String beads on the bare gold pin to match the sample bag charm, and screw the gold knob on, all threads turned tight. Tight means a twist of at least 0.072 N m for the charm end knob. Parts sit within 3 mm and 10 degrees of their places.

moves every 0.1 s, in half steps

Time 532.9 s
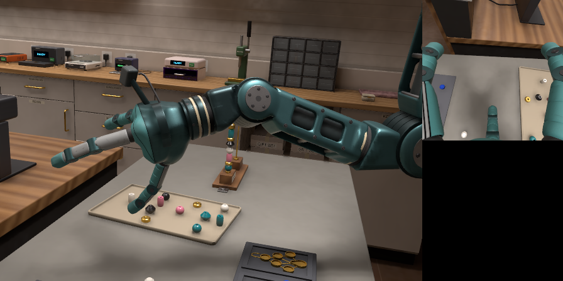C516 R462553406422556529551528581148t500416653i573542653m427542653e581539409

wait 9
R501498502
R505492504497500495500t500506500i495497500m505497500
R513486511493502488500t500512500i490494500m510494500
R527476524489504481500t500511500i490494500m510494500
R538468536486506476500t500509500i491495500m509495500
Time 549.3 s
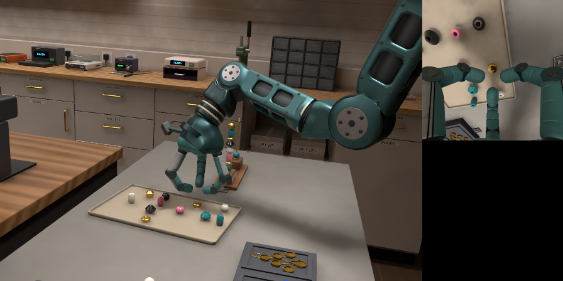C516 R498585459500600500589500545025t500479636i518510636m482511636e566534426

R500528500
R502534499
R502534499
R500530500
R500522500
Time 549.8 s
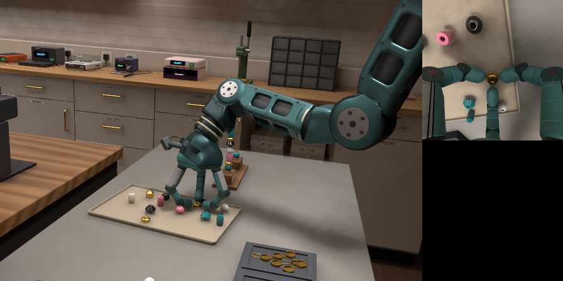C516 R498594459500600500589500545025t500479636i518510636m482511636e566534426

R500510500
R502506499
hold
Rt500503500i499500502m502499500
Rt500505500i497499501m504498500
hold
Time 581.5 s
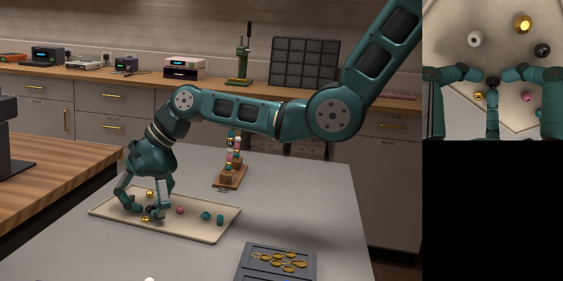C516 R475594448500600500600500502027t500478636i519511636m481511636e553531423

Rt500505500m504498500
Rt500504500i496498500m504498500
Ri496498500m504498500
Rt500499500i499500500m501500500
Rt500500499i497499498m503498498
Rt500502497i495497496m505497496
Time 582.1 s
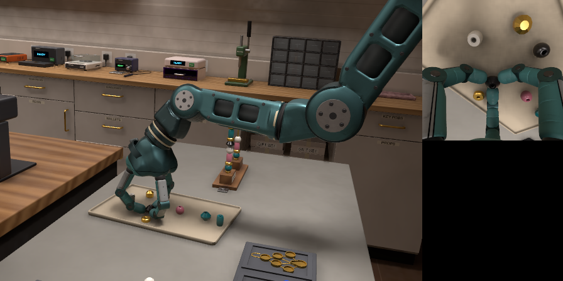C516 R475594448500600500600500502018t500482636i515509636m485508636e553531423

Rt500503498
Rt500504498
Rt500503499
hold
hold
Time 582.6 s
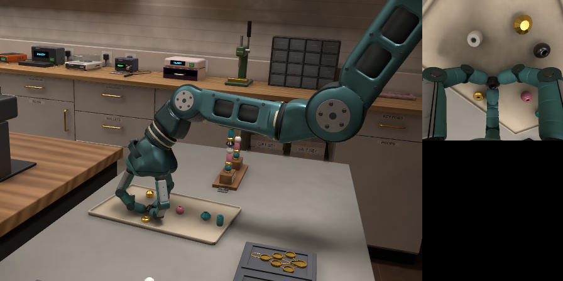C516 R475594448500600500600500502017t500483635i515508636m486508636e554531423

R500480500
R501460502
R505444509
R513434518
R521422534
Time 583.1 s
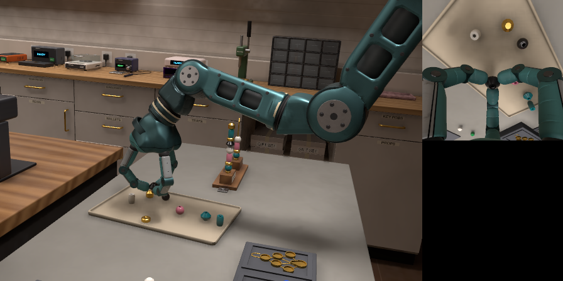C516 R477581451500600500600500502017t500483635i515508636m486508636e554531424

R528414546
R529408552
R532410553
R536418560
R540428567
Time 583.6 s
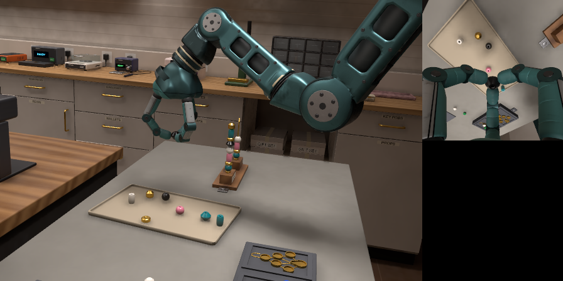C516 R486557466499600500600501502017t500483635i515508636m486508636e553529431

R547454579
R555478589
R557496594
R558504596
R557506594
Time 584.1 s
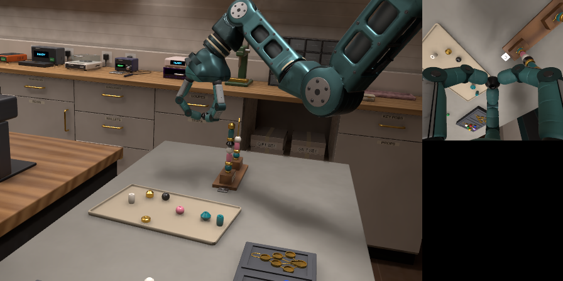C516 R501553490500600500600500502017t500483635i515508636m486508636e556525444

R557506594
R557506592
R557506592
R556506590
R553506585
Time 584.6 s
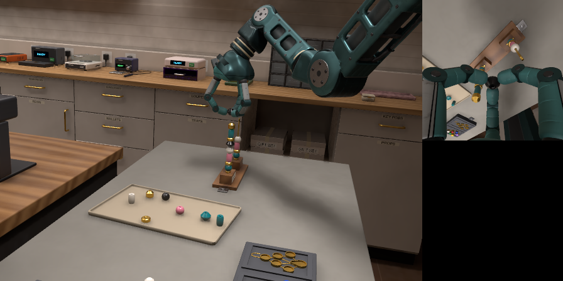C516 R516555515500600499600500502017t500483635i515508636m486508636e562519458

R540504567
R528502546
R513500523
hold
hold
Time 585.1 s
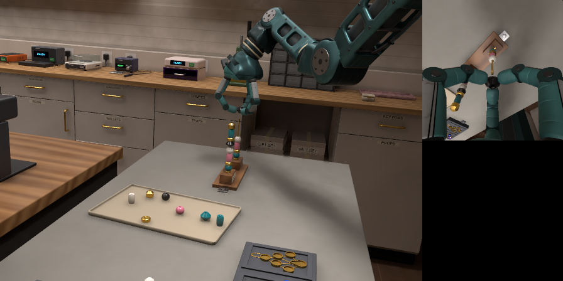C516 R521555524500600500600500502017t500483635i515508636m486508636e564514465

R499500498
hold
R500508500i496496498m504496498
R500516500i496496498m504496498
R499518498i496496498m504496498
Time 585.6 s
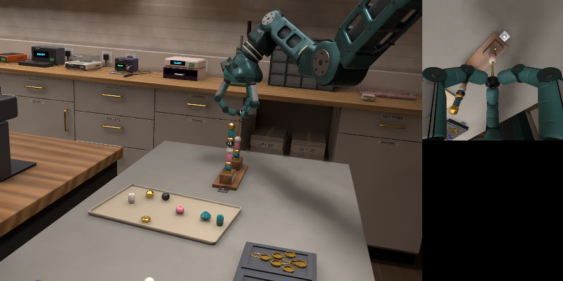C516 R521558524500600500600500502016t500483635i515508636m486508636e564514465

R497514499i496496497m504496497
R498514501i496496497m504496497
R500514500i496496497m504496497
R502520499i496496497m504496497
R502528499i496496497m504496497
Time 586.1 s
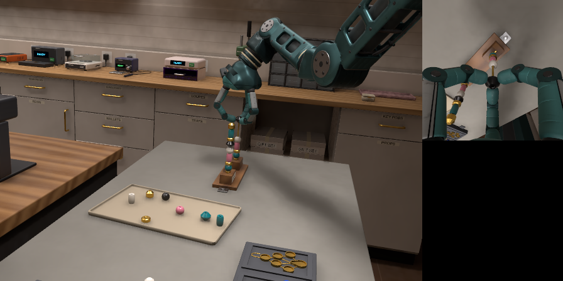C516 R521562524500600500600500502016t500483636i515508636m486508636e564515464

R500538500i496496497m504496497
R500540500i496496497m504496497
R499534498i496496497m504496497
R499524498t500502499i497497498m503497498
Rt500501499i499499499m501499499
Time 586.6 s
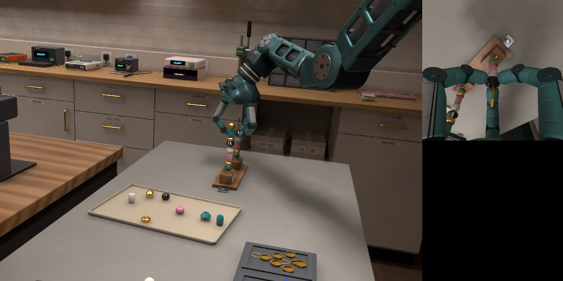C516 R521571523500600500600500502017t500483636i515508636m486508636e564516463

Rt500499500i501500500m499500500
Rt500498500i501501500m499501500
Rt500498500i502501500m498501500
Rt500497500i502501500m498501500
Rt500498500
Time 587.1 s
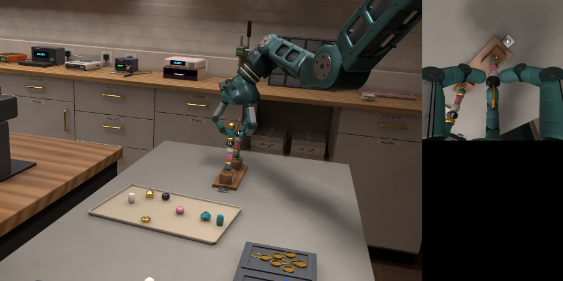C516 R521571523500600500600500502022t500480636i517510636m483510637e564516463

Rm498501500
Ri501501500
hold
Rt500499501
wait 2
R500478500
R500452500
R501428502
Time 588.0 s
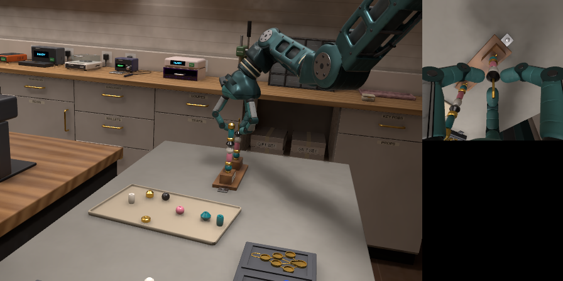C516 R521566523500600500600500502026t500479637i518511637m482510637e564516463

R497416495
R480432465
R463462434499498498500
R454486414499496498500
R450496407
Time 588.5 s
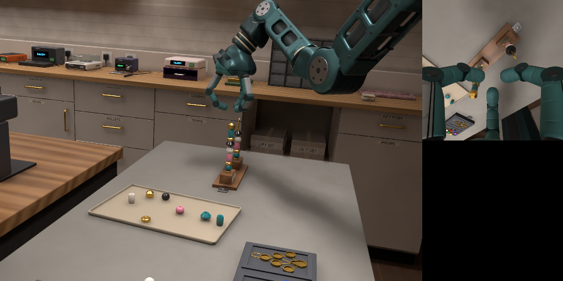C516 R514552512500600500600500503026t500479637i518511637m482510637e561519458

R449502405500496500500
R448506408
R450514411498496501500
R451524413498496501500
R454536414498496501500
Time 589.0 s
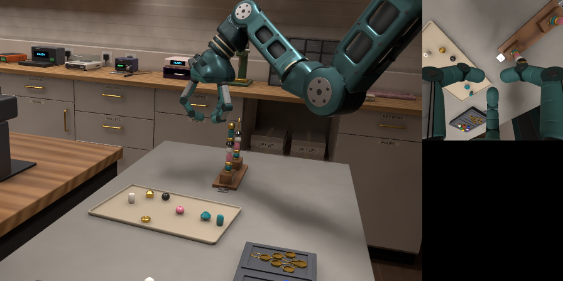C516 R501555487500600500600500507026t500479637i518511637m482510637e557526443

R455546415500496500500
R457550419500494500500
R455552420
R456552422498496501500
R458550421500494500500
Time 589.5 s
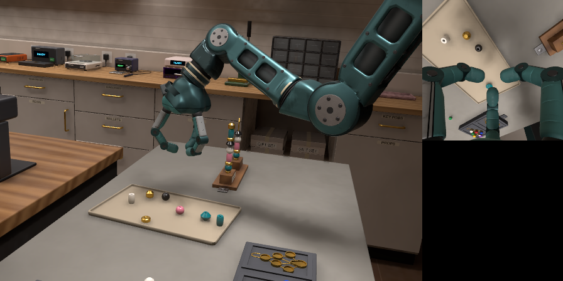C516 R488568464500600500599500511026t500479637i518511637m482510637e557531430

R457552419500494500500
R455552420
R457550423499496503500
R462546429499494503500
R471534445
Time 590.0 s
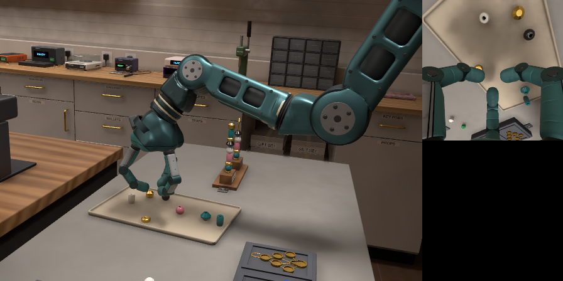C516 R477582443500600500599500516026t500479637i518511637m482510637e555532422

R479522463500498500500
R489512481
hold
hold
hold
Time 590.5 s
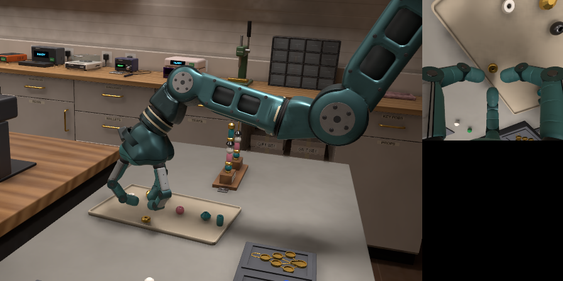C516 R474585438500600500599499517026t500479637i518511637m482510637e554531420

hold
R500512500
R500526500
R500534500
R500534500
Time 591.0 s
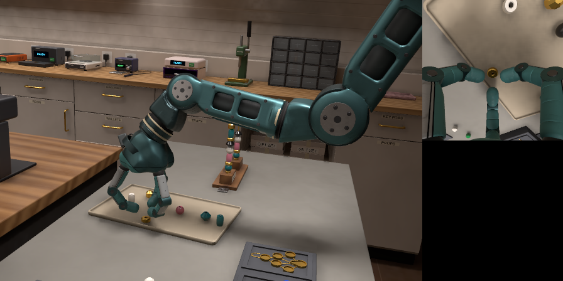C516 R474590438501600500599499517026t500479637i518511637m482510637e554531420

R500528500
R500520500
R500512500
hold
R502504499
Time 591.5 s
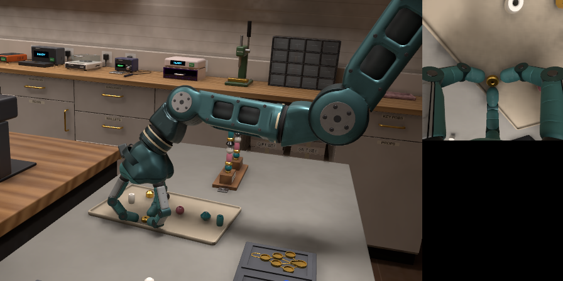C516 R474594438500600500599500517025t500479636i518511637m482510636e554531420

R502504499500500500500t500503500i498499500m502499500
Rt500505500i496498500m504498500
hold
Rt500504500i496498500m504498500
Rt500504500i496498500m504498500
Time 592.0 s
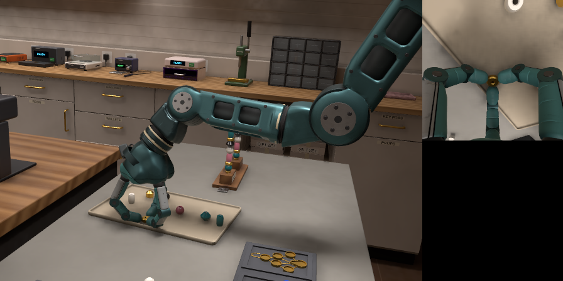C516 R474594438500600500599500517017t500484636i515508636m485509636e554531420

Rt500504500i496498500m504498500
Rt500499500i499500500m501500500
Rt500501498i497498497m503498497
R500504500t500502497i495497496m505497496
hold
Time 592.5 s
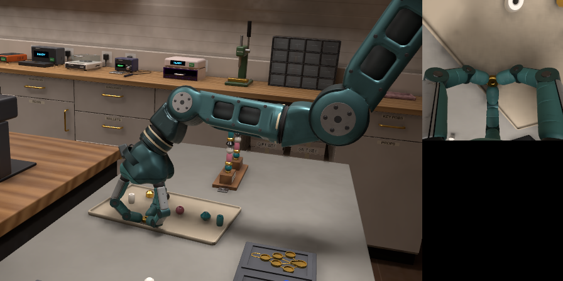C516 R474594438500600500599500517013t500485636i513507636m486508635e554531420

Rt500503498
Rt500503499
hold
R500500500
R500484500
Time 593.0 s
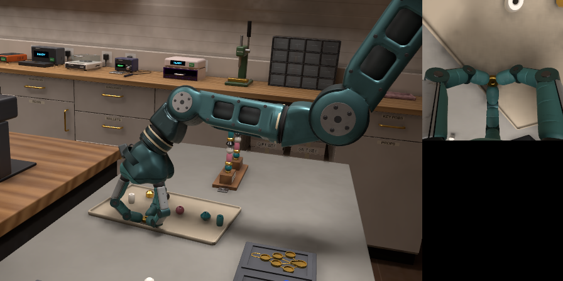C516 R474594438500600500599500517013t500486636i513507636m487508636e554531420

R502464503
R509450516
R519448533
R531450556
R541454578
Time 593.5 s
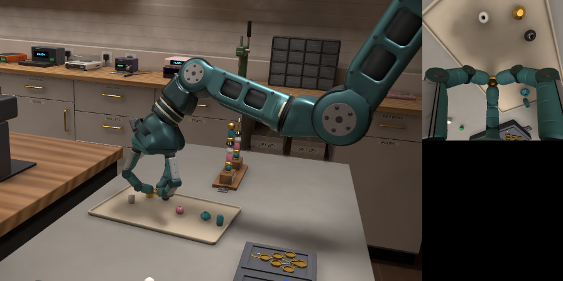C516 R479581447500600500599500517013t500486636i513507636m487508636e556532422

R546456586
R548454590
R548454590
R547454588
R547454588
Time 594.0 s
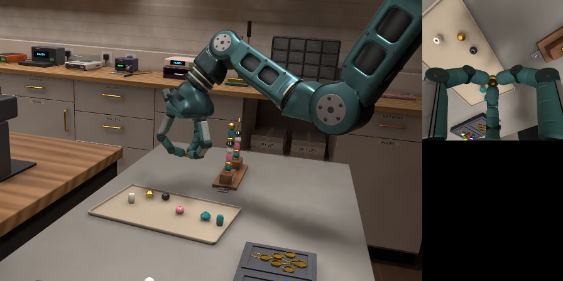C516 R492568472499600500599501517013t500486636i513507636m487508636e558530432

R547454588
R550456589
R550456589
R547454588
R547456588
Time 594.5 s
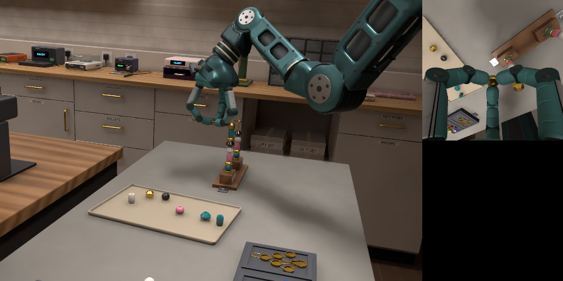C516 R506556496500600500599500517013t500486636i513507636m487508636e559524447

R550462589
R551470591
R548492590
R545514585
R536522564
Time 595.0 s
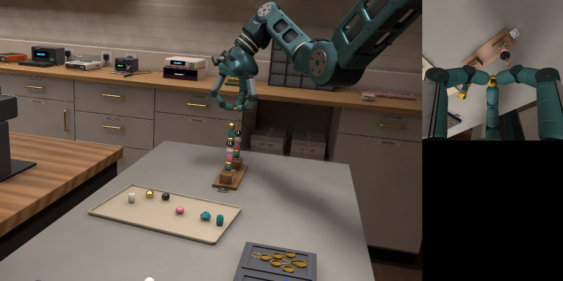C516 R519553519500600499599500517013t500486636i513507636m487508636e562514464

R525520544
R512512521
hold
hold
hold
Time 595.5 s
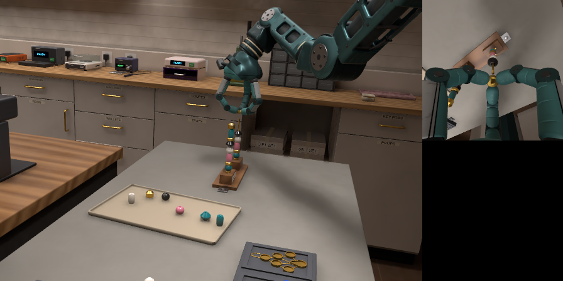C516 R521555523500600500599500517013t500486636i513507636m487508636e563512467

hold
R498508501
R498516501
R498516501
R500514500
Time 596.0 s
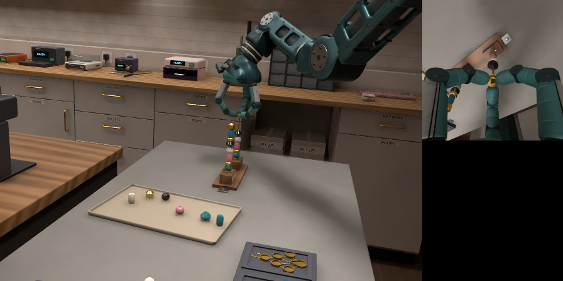C516 R521558524500600500599500517013t500486636i513507636m487508636e563512467

R500514500
R500516500
R500524500
R500532500
R500530500
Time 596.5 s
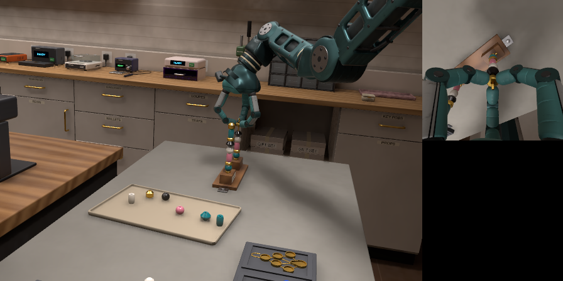C516 R521565524500600500599500517013t500486636i513507636m487508636e563513466

R500522500t500502499i497498498m503497499
Rt500501499i499499499m501499499
Rt500499500i501500500m499500500
Rt500498500i501501500
Rt500498500i502501500m498501500
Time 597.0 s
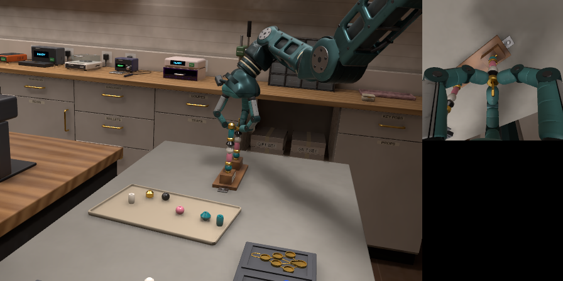C516 R521567524500600500599500517016t500484636i514508636m486508636e564513466

Rt500497500i502501500m498501500
Rt500498500
Rt500498500
Ri501501500
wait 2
R500480500
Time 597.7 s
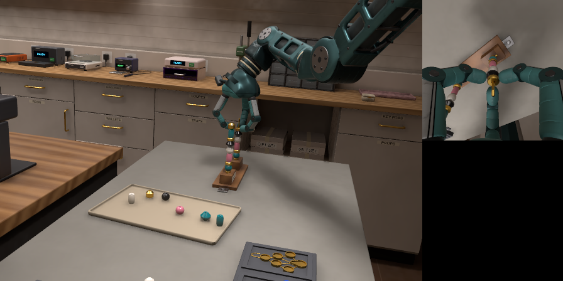C516 R521566524500600500599500517021t500481636i516509636m484509636e564513466

R501456497
R499432489
R497426474
R493450442
R489482412
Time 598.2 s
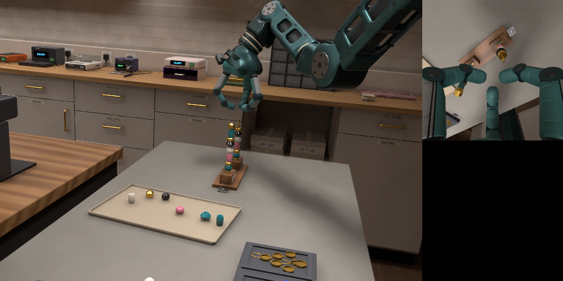C516 R520552515500600500599500517021t500481636i516509636m484509636e563515463

R486498398
R484502394500502500500
R485502396
R487502399497502499500
R487508399
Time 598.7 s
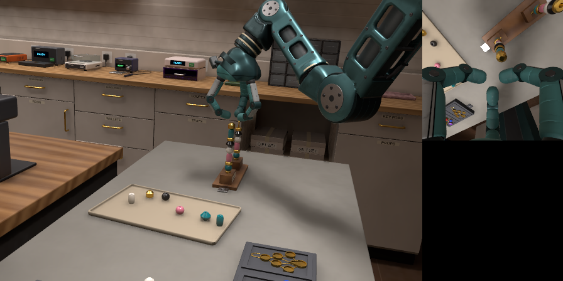C516 R516552487500600500599500515021t500481636i516509636m484509636e564528444

R487520399
R488536406500502500500
R488548410
R490558416
R490564421498502501500
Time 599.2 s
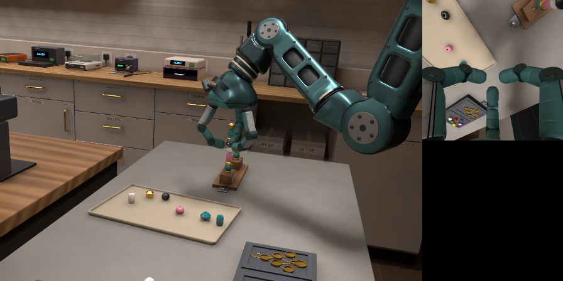C516 R513564462500600500599500514021t500481636i516509636m484509636e571536425

R491568423
R491566423
R490562425500502500500
R490558430
R492546445
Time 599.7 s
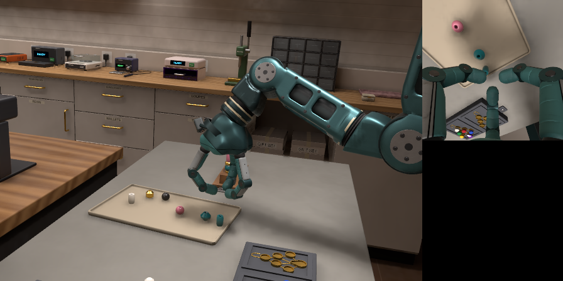C516 R510581442501600500599499512021t500481636i516509636m484509636e582539412

R496532464
R497516483
hold
R500500500
hold
R500502500
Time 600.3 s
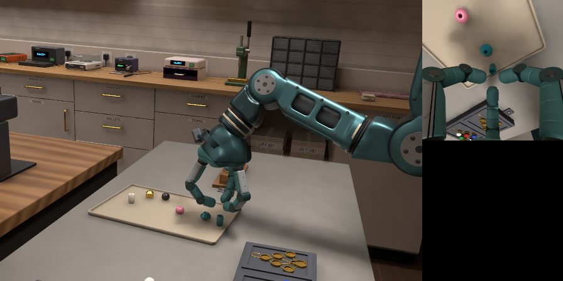C516 R510584439500600500599500512021t500481636i516509636m484509636e584539411

R500512500
R500524500
R500532500
R500532500
R500526500
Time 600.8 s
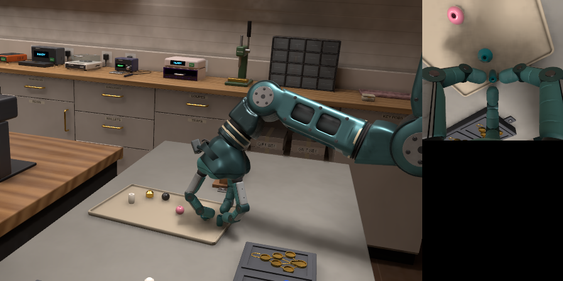C516 R510590439500600500599500513021t500481636i516509636m484509636e585539410

R500520500
R500512500
hold
R500500500
Rt500503501i498499501m502499501
Rt500505500i496498500m504498500
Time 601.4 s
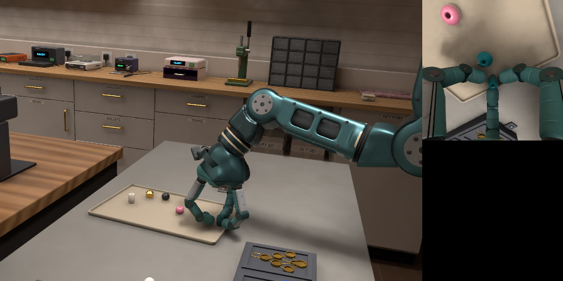C516 R510593439500600500599500512020t500482636i516509636m484509636e585539410

Rt500505500
Rt500504500i495497500m504498501
Rt500504500i496497500m504498501
Rt500499500i500500499m500500501
Rt500501498i497498497m502499498
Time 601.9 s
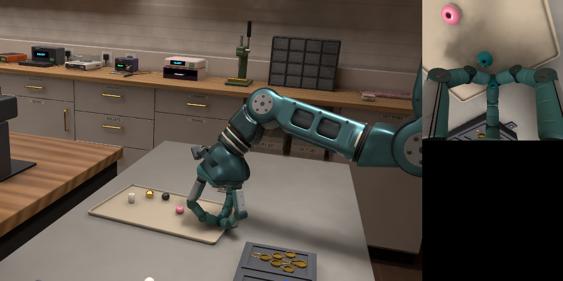C516 R510593439500600500599500512011t500487637i512507638m488507637e585539410

Rt500503497i495497495m504497496
hold
Ri495497497
hold
hold
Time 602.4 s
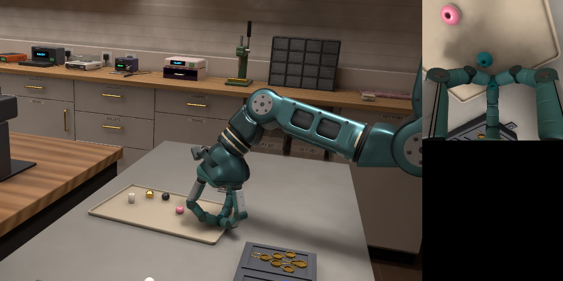C516 R510593439500600500599500512010t500487636i512507636m489507635e585539410

R500480500
R499460503
R501444511
R503434521
R504422536
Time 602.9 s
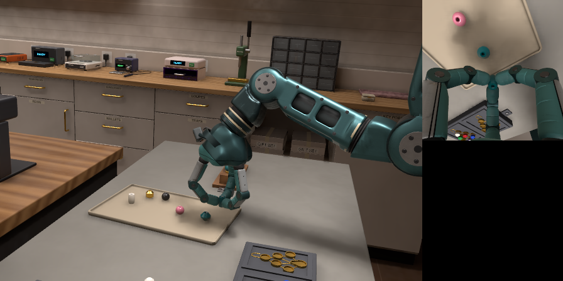C516 R510582441500600500599500512010t500487636i512507636m489507635e584539411

R506412547
R505406554
R506406556
R509412561
R509422569
